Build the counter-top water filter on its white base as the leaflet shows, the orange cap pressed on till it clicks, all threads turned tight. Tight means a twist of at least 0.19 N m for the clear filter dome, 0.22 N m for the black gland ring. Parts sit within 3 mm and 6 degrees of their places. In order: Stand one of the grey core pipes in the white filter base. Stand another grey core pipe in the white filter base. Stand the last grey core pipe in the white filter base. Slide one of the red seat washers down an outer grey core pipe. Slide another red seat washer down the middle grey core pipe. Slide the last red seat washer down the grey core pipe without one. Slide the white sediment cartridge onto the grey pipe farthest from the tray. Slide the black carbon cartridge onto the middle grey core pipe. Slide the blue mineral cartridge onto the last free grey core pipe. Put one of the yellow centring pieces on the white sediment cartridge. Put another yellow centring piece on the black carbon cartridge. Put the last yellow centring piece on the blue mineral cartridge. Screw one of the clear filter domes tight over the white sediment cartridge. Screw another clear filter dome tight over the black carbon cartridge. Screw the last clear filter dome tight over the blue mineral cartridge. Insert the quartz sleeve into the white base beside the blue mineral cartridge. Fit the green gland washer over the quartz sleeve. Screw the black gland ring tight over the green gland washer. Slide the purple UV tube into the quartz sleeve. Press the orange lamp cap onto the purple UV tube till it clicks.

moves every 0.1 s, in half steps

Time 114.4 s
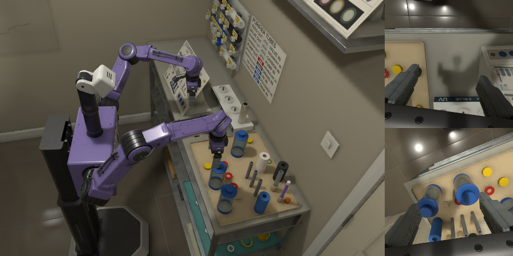C546 R537769472500600500489500599094e462711434 L512776576500600500489500599094e432729601

hold
R500496500 L500496500
R500484500e500484500 L500484500e500484500
R500466500e500466500 L500466500e500466500
R500450500e500452500 L500450500e500450500
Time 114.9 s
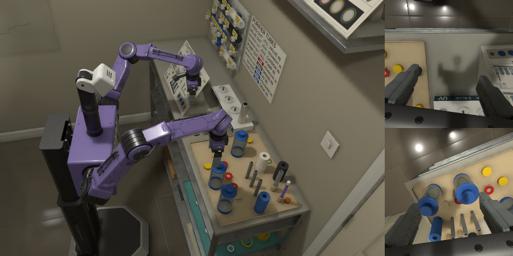C546 R537767472500600500489500599094e462709434 L512775576500600500489500599094e432726601

R498438498e500448500 L498438500e500444498
R498438498e500448500 L498438500e498444498
R500442500e500448500 L500442498e500446498
R500448500e500450500 L500448500e500448500
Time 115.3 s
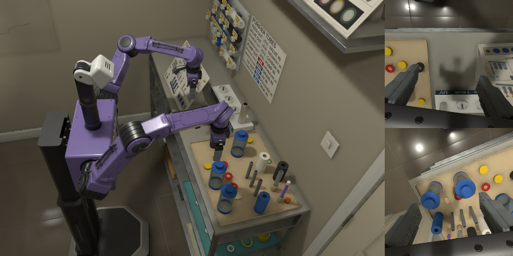C546 R537755472500600500489500599094e462699434 L512762576500600500489500599094e432716600

R500450500e500450500 L500450500e500450500
R500454500e500450500 L500454500e500452500
R500452500e500450500 L500452500e500452500
R500456500e500450500 L500458500e500454502
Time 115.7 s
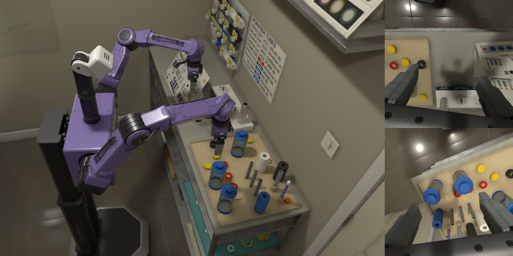C546 R537746472500600500489500599094e462690434 L512754576500600500489500599094e432707600

R500468500e500456500 L500468500e499460504
hold
R500496500
hold
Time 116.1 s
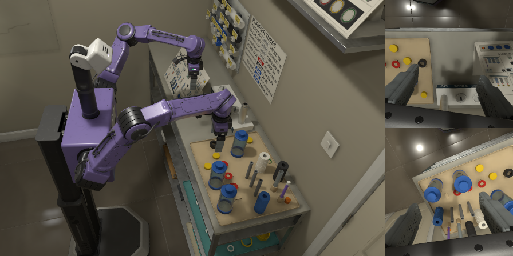C546 R537742472500600500489500599094e462685434 L512750576500600500489500599094e432702601

hold
hold
hold
B500500502
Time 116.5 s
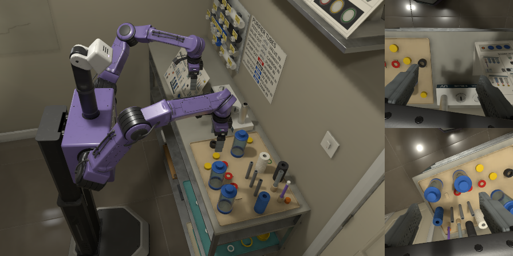C546 R537742472500600500489500599094e462685434 L512750576500600500489500599094e432702601

B500500509
B500500521
L498500502 B500500535
R497498506 B500500548
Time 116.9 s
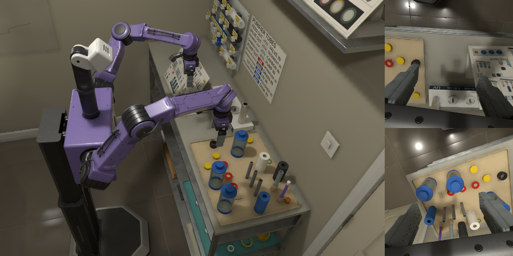C546 R538742479500600500484500599094e465685438 L507750581500600500484500599094e426702603

L495500505 B500500559
R497498505 B500500567
B500500573
R500500500 L498498499 B500500577
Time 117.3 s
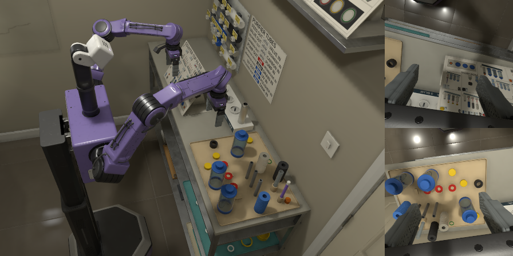C546 R535742510500600500463500593094e472685452 L482750603500600500463500593094e402702606

R500500500 L498498499 B500500578
B500500576
B500500571
B500500564
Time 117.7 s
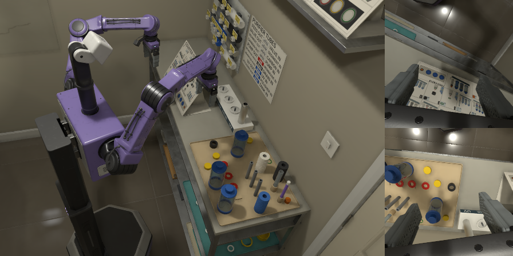C546 R526742540500600500443500582094e477685469 L454750619500600500443500582094e374702604

B500500556
B500500545
R503500497 L504500498 B500500533
R504500495 L504500498 B500500519
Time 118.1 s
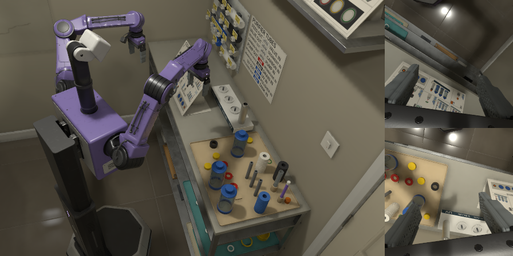C546 R518742555500600500434500575094e479685480 L437750625500600500434500575094e358702599

B502500507
R504500496 L506498497 B511500500
B524500498
B538500499
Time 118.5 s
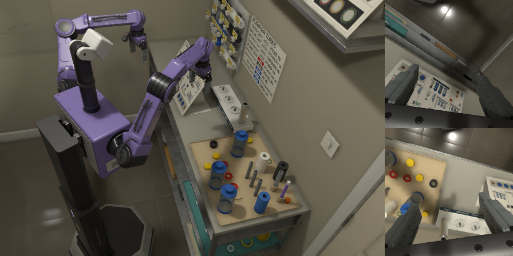C546 R522741558501600501433500575094e482685484 L441749628501600501433500575094e361702602

B549500499
B558500500
B562500500
B561500500
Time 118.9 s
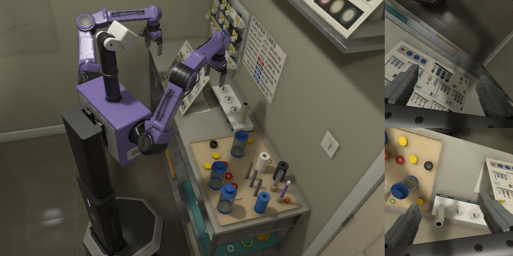C546 R542742576500600500434500575094e499685499 L460750646500600500433500575094e378702617

R498498496 B557500499
B549500500
B538500500
B525500500
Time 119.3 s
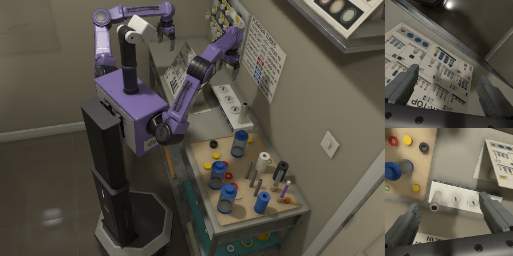C546 R555743588500600500434500575094e515685513 L474750658500600500433500575094e394702631

B511500499
B502500496
B499500489
B500500480
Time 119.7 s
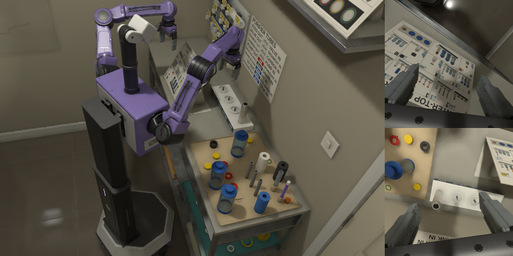C546 R557742586500600500435500576094e517685514 L478749658500600500435500576094e398702634

B500500471
R509504502 L509504502 B500500463
L507502501 B500500456
B500500449
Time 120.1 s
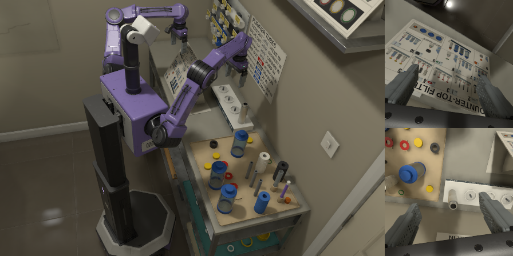C546 R566742573500600500444500583094e516685506 L495750653500600500444500583094e410702637

R498498493 B500500442
B500500436
B500500431
L503500499 B500500427
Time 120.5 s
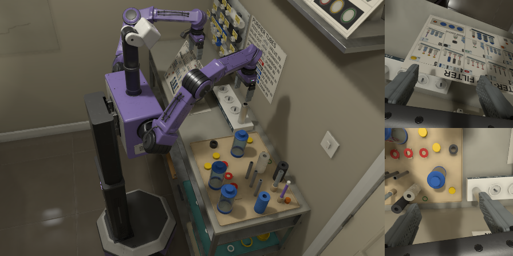C546 R573742546500600500461500592094e513685491 L519750639500600500461500592094e432702640

R501500498 L503500499 B500500423
B500500419
B500500417
B500500415
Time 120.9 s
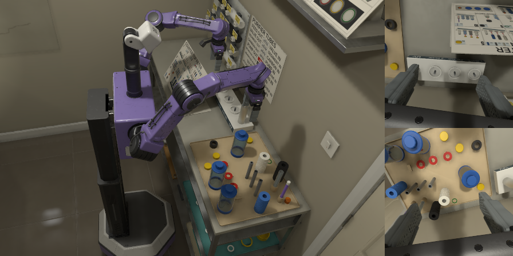C546 R576742513500600500484500599094e504684474 L546750615500600500484500599094e461702637

B500500415
B500500415
B500500416
B500500417
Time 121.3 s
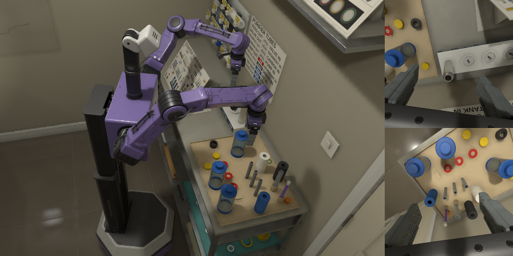C546 R571742478500600500509500600094e491684458 L567750585500600500509500600094e490702627

L498498498 B500500420
B500500424
B500500428
L498500502 B500500433
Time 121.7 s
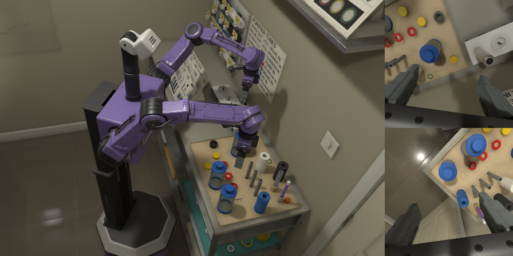C546 R559742449500600500531500595094e477684447 L578749554500600500531500595094e514702612

B500500439
B500500446
B500500452
R501500502 B500500460
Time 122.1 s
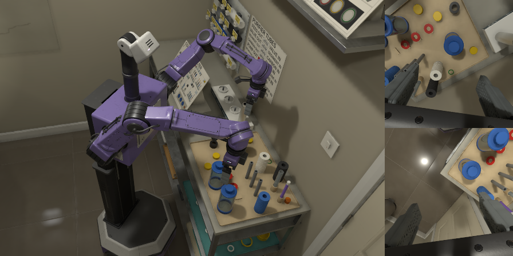C546 R547742431500600500545500589094e464684441 L582750532500600500545500589094e528702598

L499500503 B500500467
B500500475
R502498504 B500500483
L500500504
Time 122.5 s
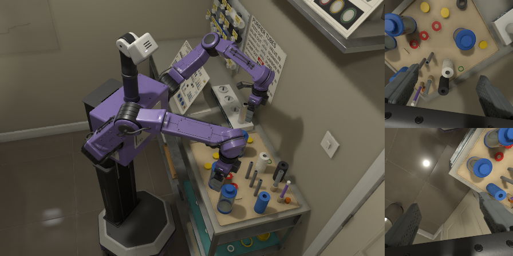C546 R541742424500600500551500586094e459685440 L583750523500600500551500586094e534702591

hold
hold
hold
R500500500
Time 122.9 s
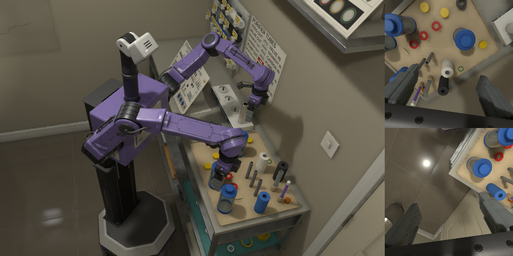C546 R541742425500600500551500586094e459685440 L583750523500600500551500586094e534702591

hold
hold
hold
hold
E512500
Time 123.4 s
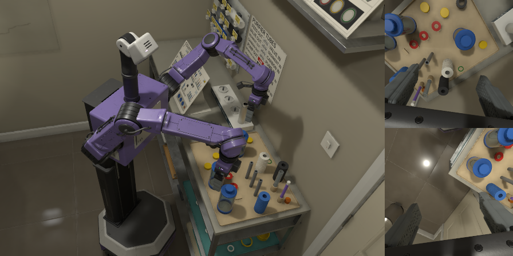C546 R541742425500600500551500586094e459685440 L583750523500600500551500586094e534702591

E538501
E573502
E603503
E619503
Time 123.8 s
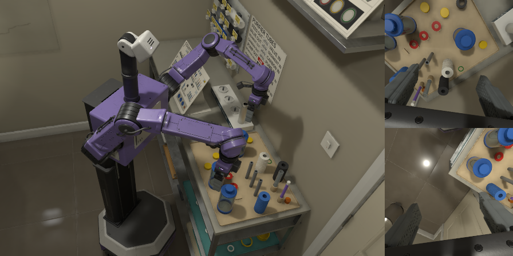C546 R541742425500600500551500586094e459685440 L583750523500600500551500586094e534702591

E617503
E595503
E560502
hold
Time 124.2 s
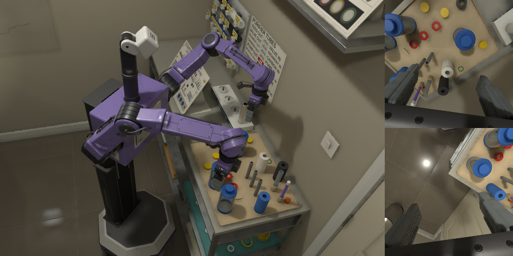C546 R541742425500600500551500586094e459685440 L583750523500600500551500586094e534702591

hold
hold
hold
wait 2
R478500487 L504516482
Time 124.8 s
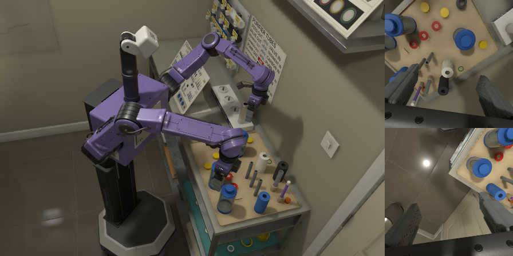C546 R541742425500600500551500586094e459685440 L583750523500600500551500586094e534702591

R454500475 L509536463500500500493
R427500457 L517560436500498500500
R409500445 L523576417500498500471
R400500439 L528592400e544520413
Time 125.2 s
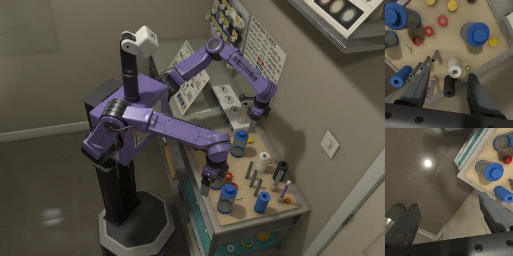C546 R528742417501600500551500586094e449680437 L586761512499600501550500587058e538702583

R396500439 L530602392498498498477e546530401
R396500441 L532606388498498498500e544542392
R395500443e405494457 L532606388e537550387
R399500445e392524405 L531602394498498500500e530556388
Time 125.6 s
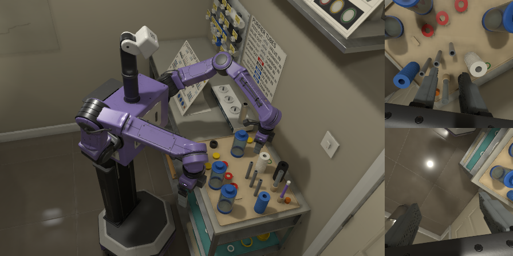C546 R509742406501600500551500586094e431676432 L592780492499600501549500587036e546709563

R405500446e386558365 L528596400498498498500e521562392
R405500442e387592351 L525590405
R402498438e395616363 L521588413498498498500
R398498437e405632383 L518578432
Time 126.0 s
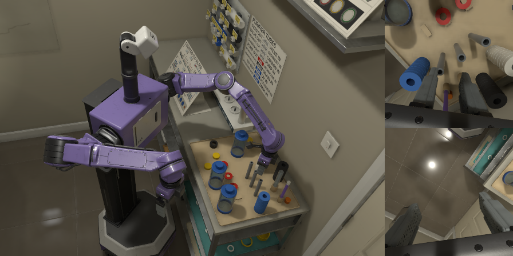C546 R492742396501600500551499586094e410690408 L597796475499600501548499588036e549721543

R396498439e416638408 L512566458
R398498441e430636431 L508542481
R399498441e445626450 L503522495
R412500448e457604469
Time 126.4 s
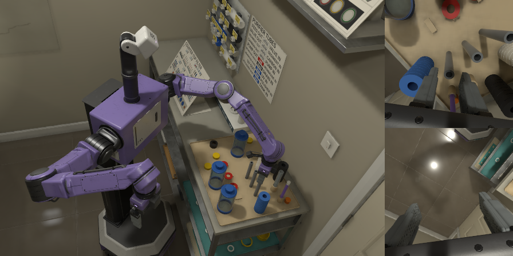C546 R473742386501600500551499586094e396715393 L598804471499600501548500588036e549729536

R431500458e471576482
R456500473e485544491
R480500486
hold
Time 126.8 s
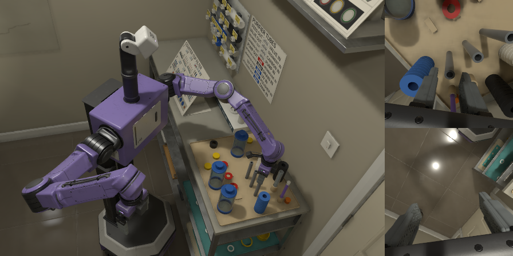C546 R466742381501600500551499586094e392726391 L598804471500600500548500588036e549728536

R500500500
hold
hold
L500512500
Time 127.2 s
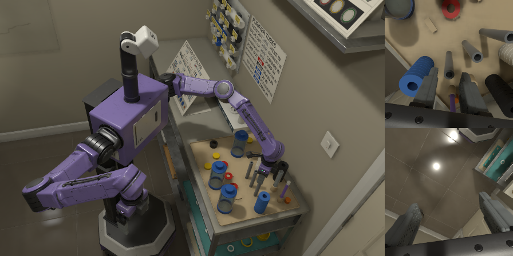C546 R466742381500600500551500586094e392726391 L598804471500600500548500588036e549728536

L502534500
L502550502
L502552500
L500538500
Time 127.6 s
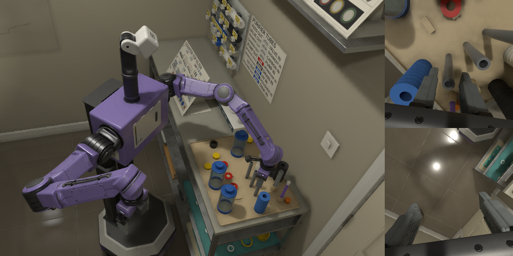C546 R466742381500600500551500586094e392726391 L598812472500600500548500588036e549732535

L500520500
hold
L500500500498500500464
hold
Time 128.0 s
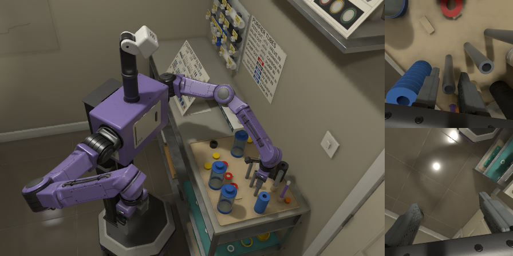C546 R466742381500600500551500586094e392726391 L598814471500600500548500588018e549733535

hold
hold
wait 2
L498476502
L500452502
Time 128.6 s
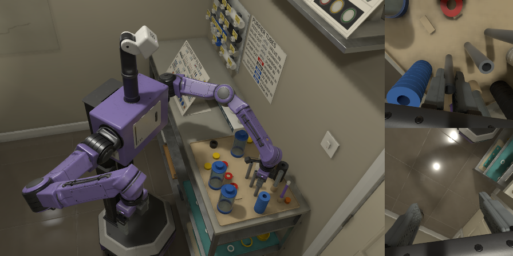C546 R466742381500600500551500586094e392726391 L598813471500600500548500588018e550733535

L499420504
L498400508e496454518
L496378518e494442529
L494366531e492434541
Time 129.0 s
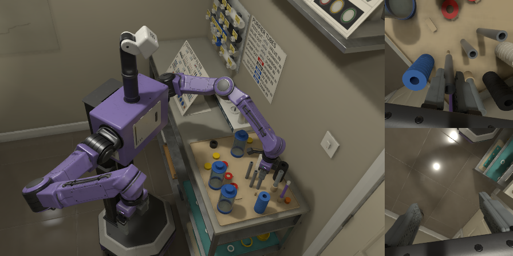C546 R466742381500600500551500586094e392726391 L598799472500600499548501588018e549724539

L493368547502502500500e489432553
L489382565
L486414593
L483442619502502502500
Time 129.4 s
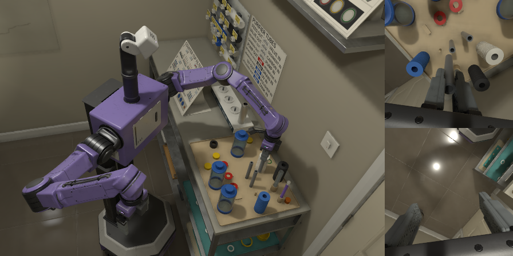C546 R466742381500600500551500586094e392726391 L596774484501600500549500587018e547711552

L481464639e487470638
L479472647500504502500e481486645
L478476651e474500644
L478478651502504502500e465510638
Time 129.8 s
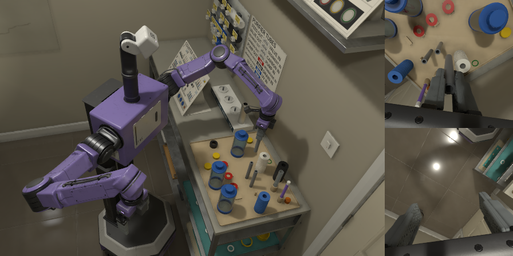C546 R466742381500600500551500586094e392726391 L593768509501600499550501586018e543707578

L477478648502504502500e458522630
L477478646e455536622
L478484640504504503500e455550611
L481490629
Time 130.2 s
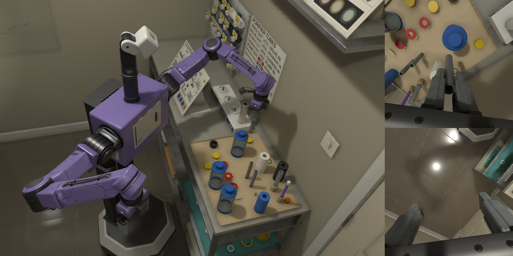C546 R466742381500600500551500586094e392726391 L589764535501600498552501585018e535714601

L485502605
L489510577502502500500e479562553
L493510544e490546531
hold
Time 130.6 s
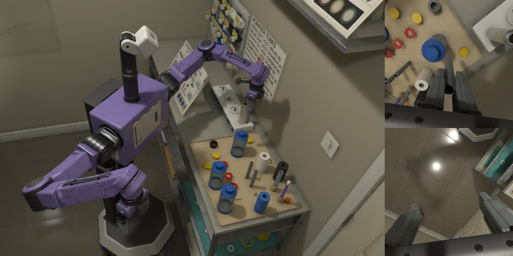C546 R466742381500600500551500586094e392726391 L586765551500600499553501585018e531724613

hold
hold
L500500502
B500500501
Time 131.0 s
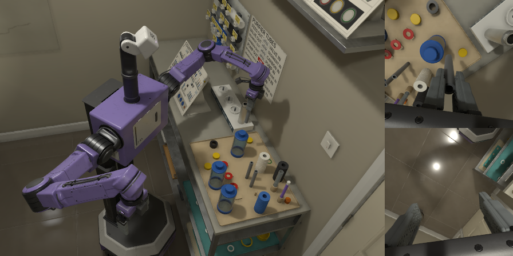C546 R466742381500600500551500586094e392726391 L586765551500600500553500585018e531725613

B500500511
B500500528
R502500500 B500500546
L501502504 B500500555
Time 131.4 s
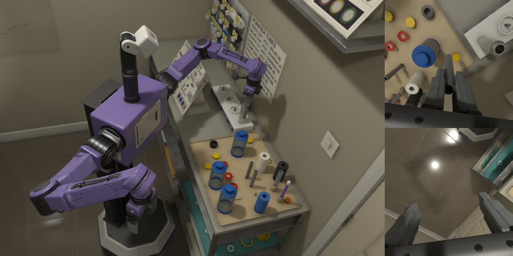C546 R475742383500600500545500589094e401726388 L583765562500600500547500588018e524725619

R503498505 B500500553
B500500542
B500500524
L498496495
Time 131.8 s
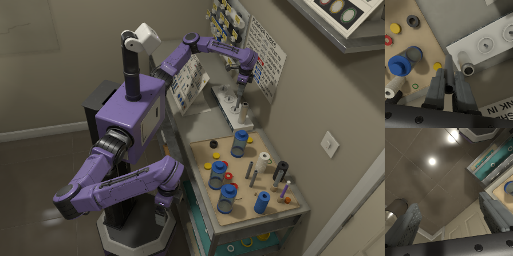C546 R492742390500600500534500594094e418726385 L577765581500600499536501593018e510725630

R496502494 L499496493
hold
hold
L501502503
